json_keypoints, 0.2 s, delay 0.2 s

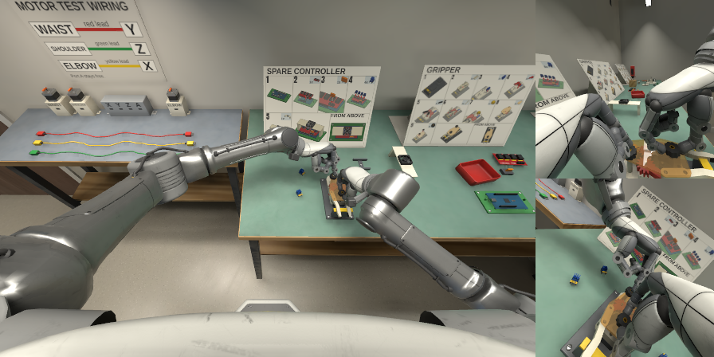R 496 -244 914, 3 2 -100, 98 18 4, 10, tips 17 32 122, 18 68 123, 7 49 68, -11 46 61. L 569 -225 931, -39 -52 -77, -48 82 -31, 0, tips 22 -48 87, 19 -52 135, 7 -47 80, -11 -43 71. Base. Head 0 55. Camera 124 -2 1531, 57 0 -82, 0 -100 0
{"right": {"points": [492.1, -246.5, 1033.7, 481.3, -246.6, 913.3, 510.5, -241.4, 914.3], "thumb": [16.7, 32.2, 121.7], "index": [18.2, 67.8, 123.4], "middle": [6.9, 48.6, 68.2], "ring": [-11.3, 46.4, 60.6]}, "left": {"points": [615.0, -163.0, 1022.5, 563.9, -216.6, 927.6, 573.5, -233.1, 933.8], "thumb": [22.5, -47.8, 86.9], "index": [18.5, -52.0, 134.6], "middle": [6.6, -47.2, 80.2], "ring": [-11.1, -43.3, 71.4]}, "base": [0.0, 0.0, 0.000], "head": [0.001, 0.959]}

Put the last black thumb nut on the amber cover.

{"right": {"points": [491.1, -240.1, 1033.8, 487.0, -237.4, 913.5, 503.4, -248.9, 914.3], "thumb": [15.5, 39.3, 119.7], "index": [19.4, 60.4, 120.5], "middle": [6.9, 48.7, 68.1], "ring": [-11.3, 46.3, 60.6]}, "left": {"points": [615.6, -162.7, 1015.8, 564.4, -215.5, 920.4, 574.0, -231.9, 926.5], "thumb": [22.5, -47.3, 87.3], "index": [17.7, -53.7, 135.1], "middle": [6.6, -47.2, 80.1], "ring": [-11.1, -43.3, 71.3]}, "base": [-0.1, -0.1, -0.001], "head": [0.003, 0.959]}
